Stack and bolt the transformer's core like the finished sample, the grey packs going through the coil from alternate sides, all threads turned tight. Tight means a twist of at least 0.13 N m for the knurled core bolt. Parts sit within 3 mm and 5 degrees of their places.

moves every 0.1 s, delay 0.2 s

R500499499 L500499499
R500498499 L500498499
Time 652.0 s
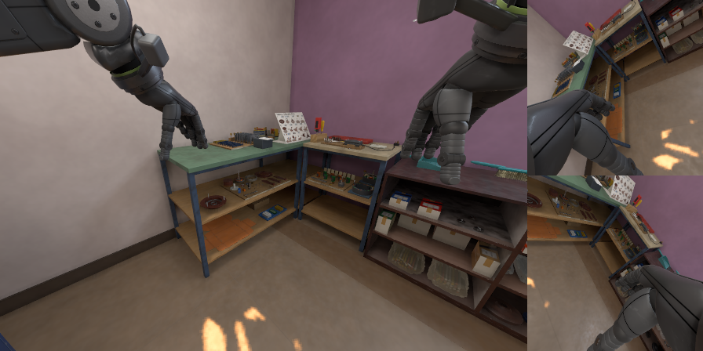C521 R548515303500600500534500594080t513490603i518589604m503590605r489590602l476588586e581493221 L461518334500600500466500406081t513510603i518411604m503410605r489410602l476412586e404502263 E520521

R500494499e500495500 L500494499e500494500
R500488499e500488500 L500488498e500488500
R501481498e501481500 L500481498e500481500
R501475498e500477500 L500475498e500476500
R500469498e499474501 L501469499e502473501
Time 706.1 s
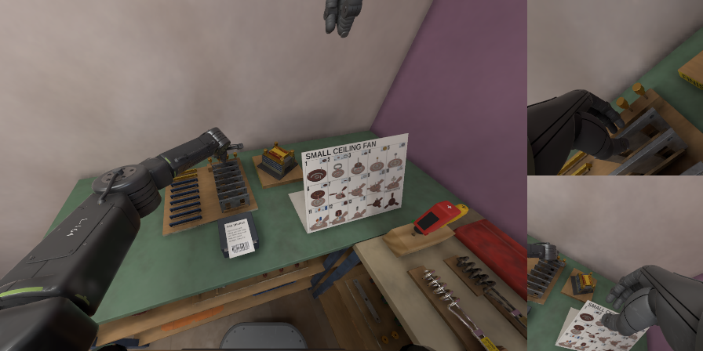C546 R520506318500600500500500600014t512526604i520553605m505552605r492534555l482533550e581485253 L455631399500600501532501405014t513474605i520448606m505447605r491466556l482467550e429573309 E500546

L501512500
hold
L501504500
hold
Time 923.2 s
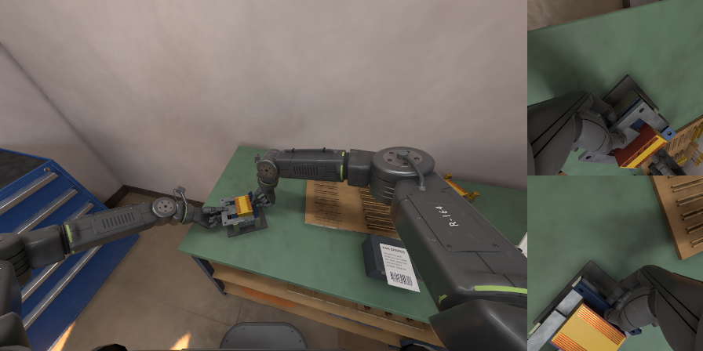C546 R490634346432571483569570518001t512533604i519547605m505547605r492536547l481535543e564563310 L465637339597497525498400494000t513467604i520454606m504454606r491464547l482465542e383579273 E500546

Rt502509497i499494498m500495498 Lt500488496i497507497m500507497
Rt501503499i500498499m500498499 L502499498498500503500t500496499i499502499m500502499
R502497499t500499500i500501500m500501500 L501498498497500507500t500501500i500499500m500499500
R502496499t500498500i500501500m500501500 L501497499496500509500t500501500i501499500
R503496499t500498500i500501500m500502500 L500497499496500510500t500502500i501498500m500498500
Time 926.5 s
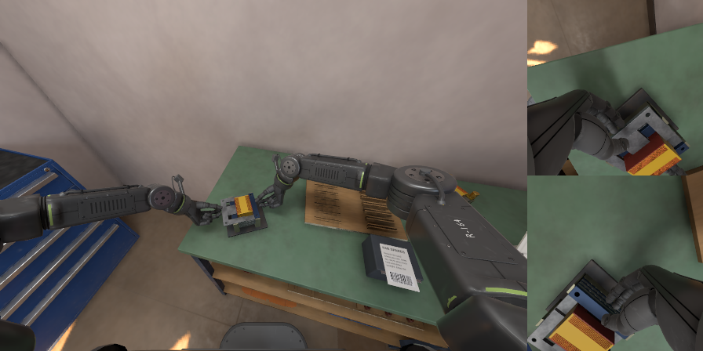C546 R495634347415547477545588512014t512526605i520553605m505553606r492534556l483533550e576571306 L459634338593529524528404508014t513474605i520448605m505447605r492466555l482467550e382562279 E500546

L508499501
L508499501
L508499501
L508499501
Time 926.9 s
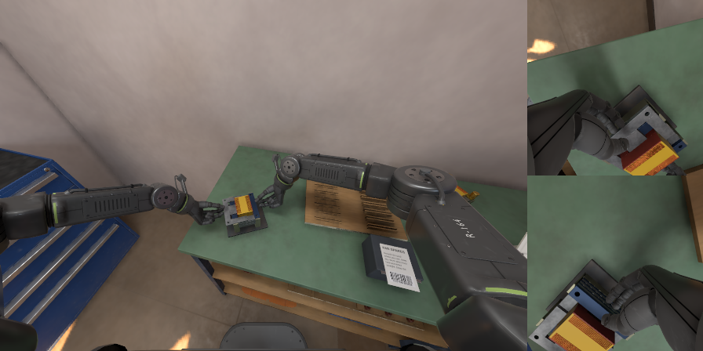C546 R495634347415547477545588513014t512526605i520553605m505553606r492534556l483533550e576571306 L461634338593529524528404508014t513474605i520448605m505447605r492466555l482467550e383562280 E500546

R499499498 L508499501
R497499497 L508499500
R495499497 L507499500
R495499497 L506499500
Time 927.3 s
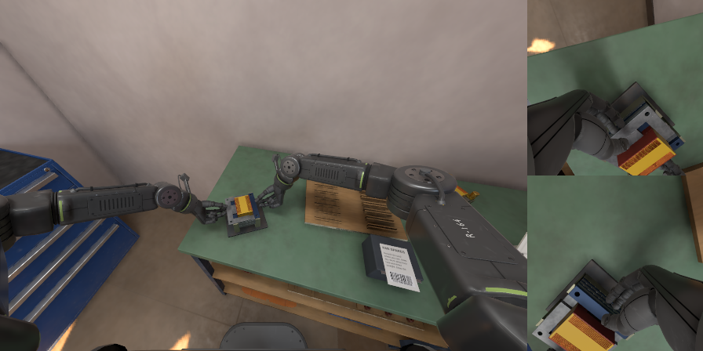C546 R495634347415547477545588512014t512526605i520553605m505553606r492534556l483533550e576571306 L463634339593529524528404508014t513474605i520448605m505447605r492466555l482467550e385562282 E500546

R496499498 L505499500
R497500498 L504499500
R498500498 L504499500
R498500498 L504499500
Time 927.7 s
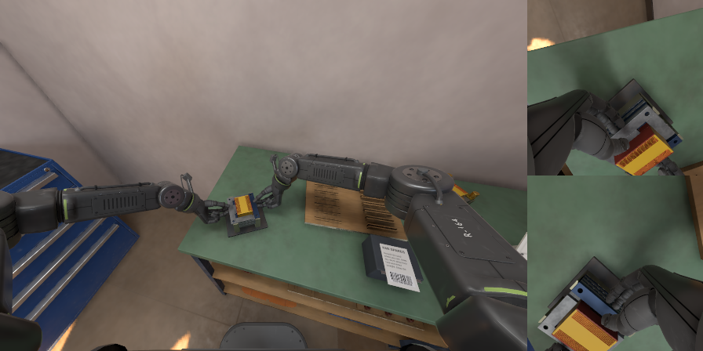C546 R493634347415547477545588512014t512526605i520553605m505553606r492534556l483533550e575571306 L465634339593529524528404508014t513474605i520448605m505447605r492466555l482467550e385562283 E500546

hold
Lm500501500
hold
hold
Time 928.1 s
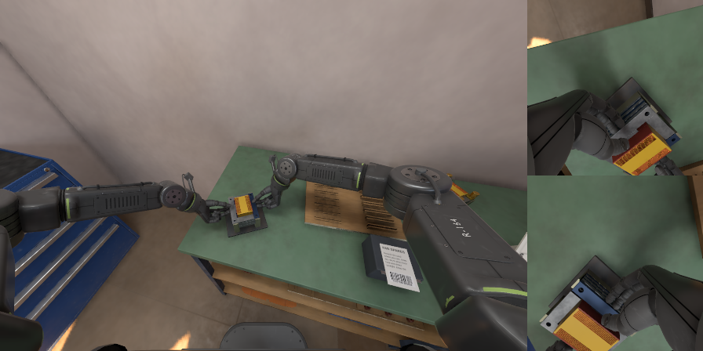C546 R492634347415547477545588512014t512526605i520553605m505553605r492534556l483533550e574571306 L466634340593529524528404508014t513474605i520448605m505447605r492466555l482467550e386562284 E500546

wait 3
Ri500499500 L500500499
Rm500500499
hold
Lm500499500
Ri501499500
Rm500500501
R501499499 L499499498
R502499499 L497499497501500500500
R504499500 L495499497
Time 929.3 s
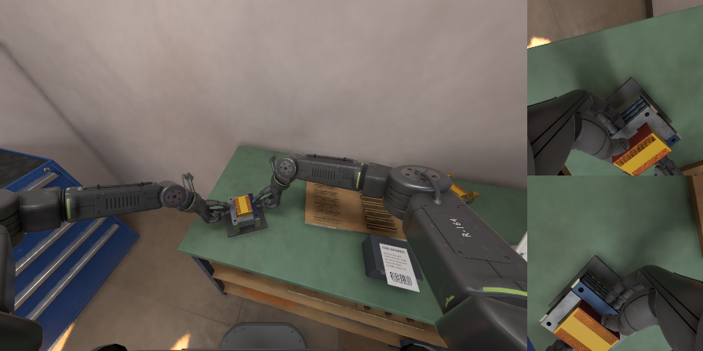C546 R492634346415547477545588512014t512526605i521553606m505553605r492534556l483533550e574571306 L466634340593529524528404508014t513474605i520448605m505447605r492466555l482467550e386562284 E500546

R505499500i499500500 L495499496
R506499500
R506499500499501501500 L501499498
L504500500
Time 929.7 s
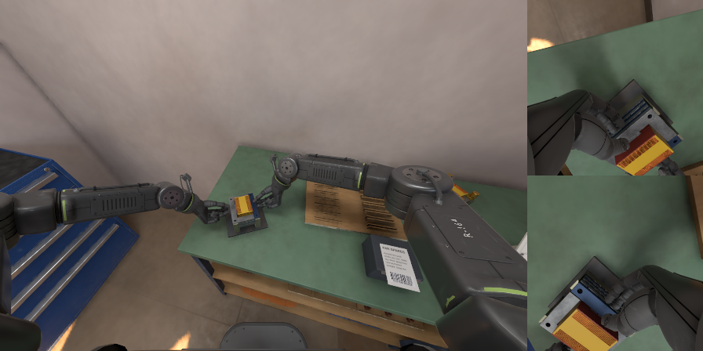C546 R493634347415547477545588512014t512526605i520552606m505553606r492534556l483533550e575571306 L464634339593529524528404507014t513474605i520448605m505447605r492466555l482467550e385562283 E500546

R501499499 L506500501e505497507
R498499499500500500500 L506499501e505496507
R496499498 Le504498505
R496499498 L504499499
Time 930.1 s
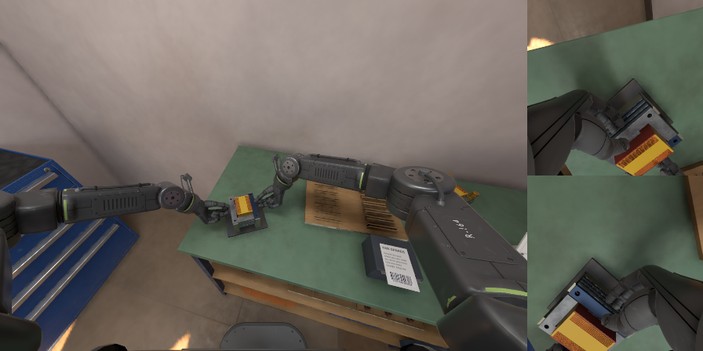C546 R494634347414546477545589511014t512526605i520552606m505553606r492534556l483533550e576571305 L465634339593529524528404507014t513474605i520448605m505447605r492466555l482467550e385562283 E500546

L503499499
R498500498 L503500499
R498500498 L503500500
hold
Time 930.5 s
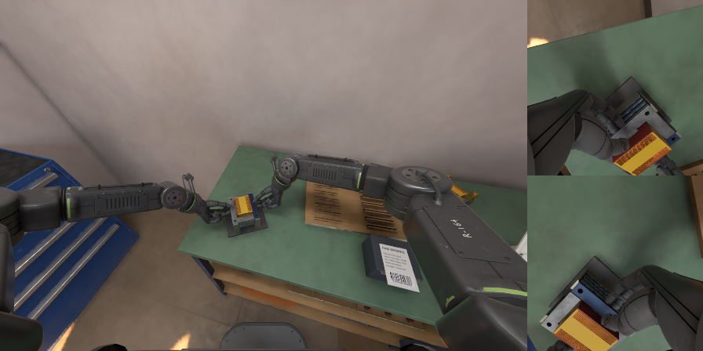C546 R493634347414546477545589511014t512526605i520552606m505553606r492534556l483533550e575571306 L466634340593529524528404507014t513474605i520448605m505447605r492466555l482467550e386561284 E500546

L503499499
hold
hold
Lm500500501
hold
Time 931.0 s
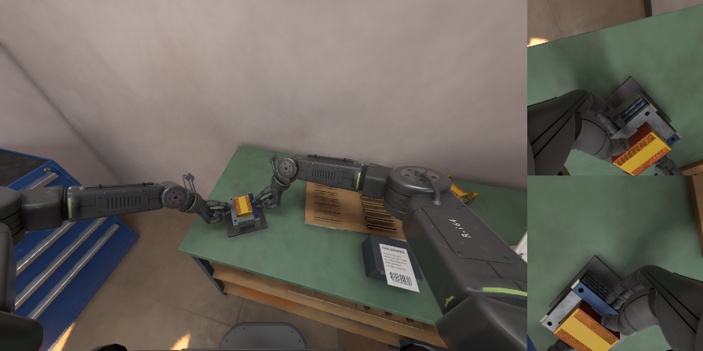C546 R492635347414547477545589511014t512526605i520552606m505553605r492534556l483533550e574571306 L466634340593529524528404507014t513474605i520448605m505447605r492466555l482467550e386561285 E500546

R501499499 L501499499
R506497500 L496498497
R513494502501500499500 L488495495500499501500
R521486504502500497500 L480488493499499503500
R526478505503500493500 L474480492499500506500
R528468504504500489500 L473471495499502511500
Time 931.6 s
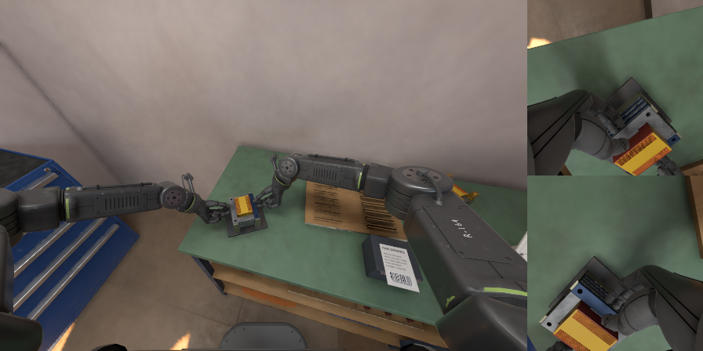C546 R494634347415547477545588512014t512526605i520552606m505553606r492534556l483533550e575571305 L465634339592529525528404507014t513474605i520448605m505447606r492466555l482467550e385561283 E500546

R527462503505500486500e512464500 L473468499499505515500
R524464500507499486500 L478475509502509517500
R521471499507499488500 L482486519504513516500
R516480499506498491500 L486494526507516516500e513490518
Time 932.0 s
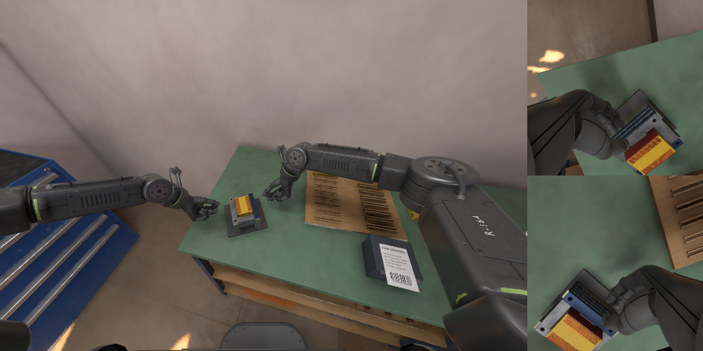C546 R502625349420556480554583515014t512526605i520552606m505553606r492534556l483533550e581563305 L456626338589539523538408508014t513474605i520448605m505447606r492466555l482467550e381556278 E500546

R512487499504499493500 L487498528507517515500e515491520
R507493499 L487499528508517515500e515492519
L487499527508517514500e515494518
L487499526508517515500
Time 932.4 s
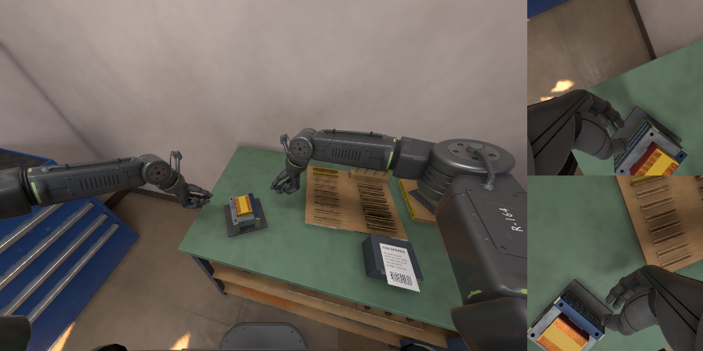C546 R508617349427566483563575521014t512526605i520552606m505553606r492534556l483533550e583554305 L450623344584552513553415497014t513474605i520448605m505447606r492466555l482467550e384551282 E500546

L487499526508517515500
R501499499 L488499527508517515500
L488499527508517514500
L488499527508517514500
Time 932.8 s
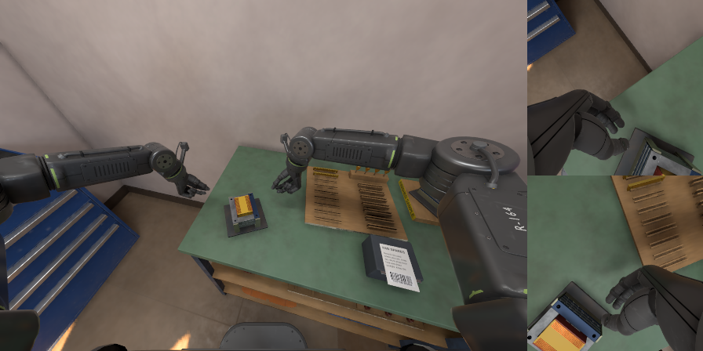C546 R509617349429568484565573522014t512526605i520552606m505553606r492534556l483533550e584554304 L445624353576565502564426478014t513474605i520448605m505447606r492466555l482467550e389550288 E500546

L488499526508517514500
L488500526508517515500
L488500526508517515500
L487500526508517515500
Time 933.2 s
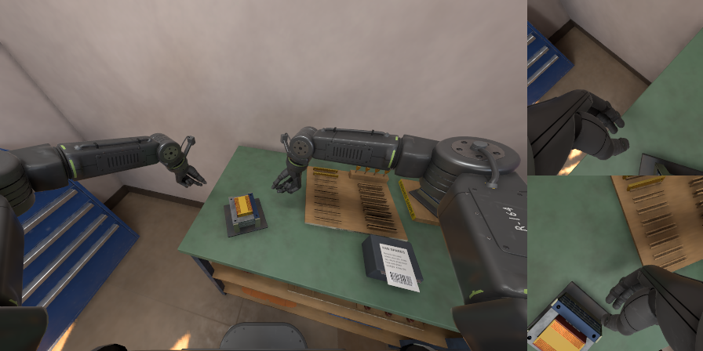C546 R509616349429568484565573522014t512526605i520552606m505553606r492534556l483533550e584554304 L440624362564577494568440458014t513474605i520448605m505447606r492466555l482467550e394549293 E500546

L488499526508517515500
L488499525508517514500e518501514
L488500525508517514500e518501513
L487500525508517514500
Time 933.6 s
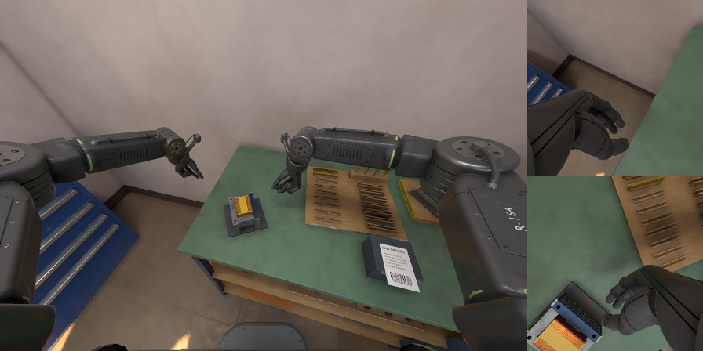C546 R509616349429568484565573522014t512526605i520552606m505553606r492534556l483533550e584554304 L436625371548587489566456439014t513474605i520448605m505447606r492466555l482467550e399550297 E500546

L488500525508517515500
L488500525509517515500
L488500525509517514500
L489500524508516514500
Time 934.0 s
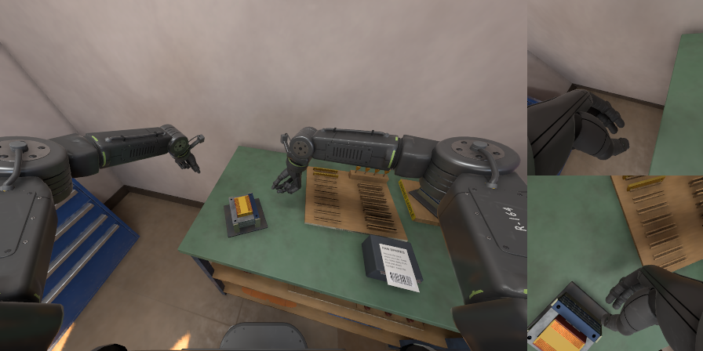C546 R509617349429568484565573522014t512526605i520552606m505553606r492534556l483533550e584554304 L431625380531595489558472423014t513474605i520448605m505447606r492466555l482467550e404550300 E500546

L489500522507515513500
L491500519507514512500
L492501515506512510500
L494500511505509507500
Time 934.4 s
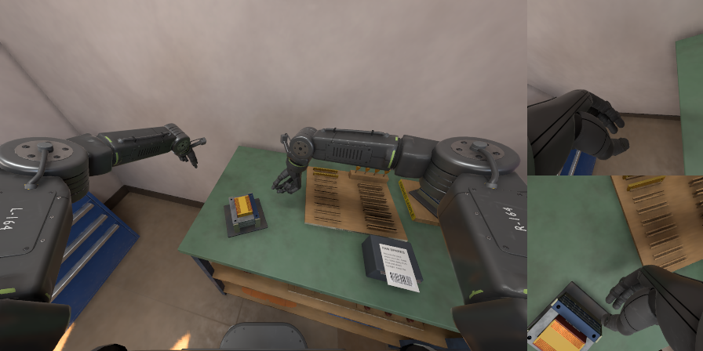C546 R509617349429568484565573522014t512526605i520552606m505553606r492534556l483533550e584554304 L425626390511599495543490410014t513474605i520448605m505447606r492466555l482467550e409553303 E500546

L496500508503506505500
L498499504
hold
hold
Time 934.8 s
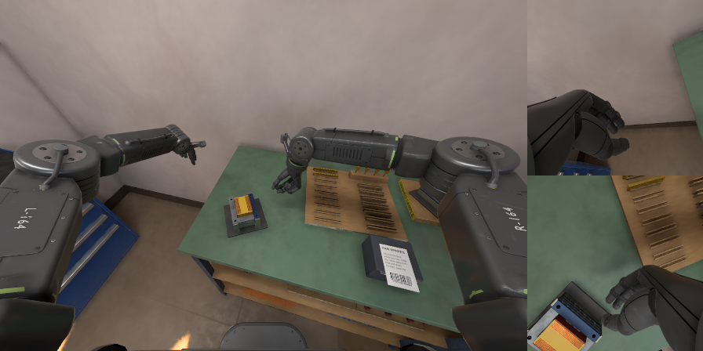C546 R509617349429568484565573522014t512526605i520552606m505553606r492534556l483533550e584554304 L423626395501600499532499405014t513474605i520448605m505447606r492466555l482467550e411555304 E500546

L500499498
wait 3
B500499499
B499493490
B497481473
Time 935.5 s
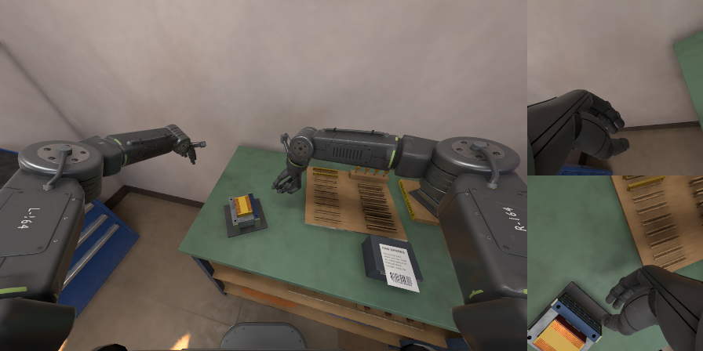C546 R509617349429568484565573522014t512526605i520552606m505553606r492534556l483533550e584554304 L422626396500600500531500405014t513474605i520448605m505447606r492466555l482467550e412555304 E500546

B494469454
B492460441
B491457437
B492459441
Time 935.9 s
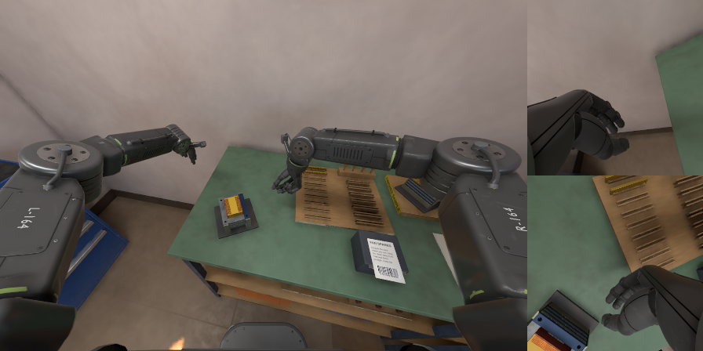C546 R511617349430569483566572522014t512526605i520552606m505553606r492534556l483533550e591554301 L424627396501600500531500405014t513474605i520448605m505447606r492466555l482467550e419555306 E500546

B493467452
B496479468
B498490485
B501491485
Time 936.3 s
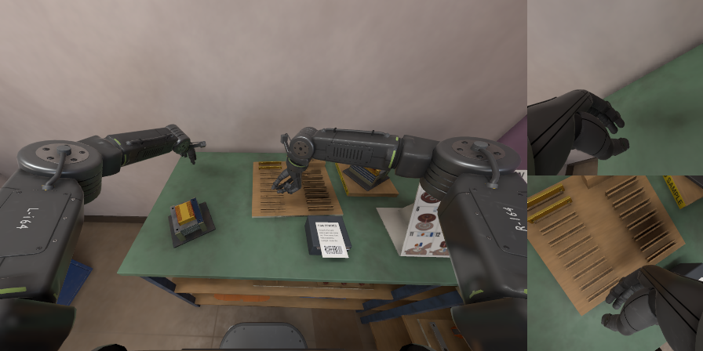C546 R508617349428568484564573522014t512526605i520552606m505553606r492534556l483533550e581554304 L421626396499600500531500405014t513474605i520448605m505447606r492466555l482467550e409555304 E500546

B502481471
B503468453
B503459441
B503456437
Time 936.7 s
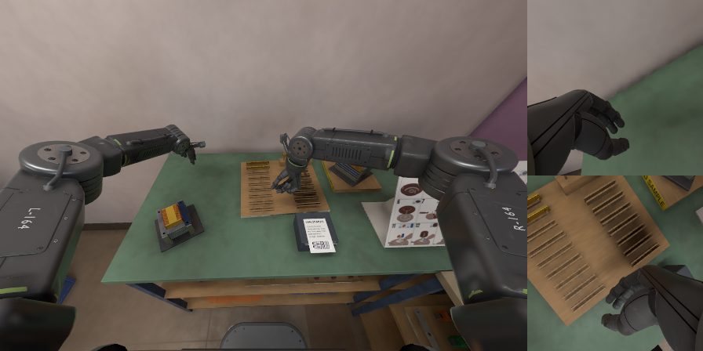C546 R510617349430569484566572522014t512526605i520552606m505553606r492534556l483533550e587554305 L423627396501600500531500405014t513474605i520448605m505447606r492466555l482467550e415556305 E500546

B503458441
B502466453
B501479469
hold
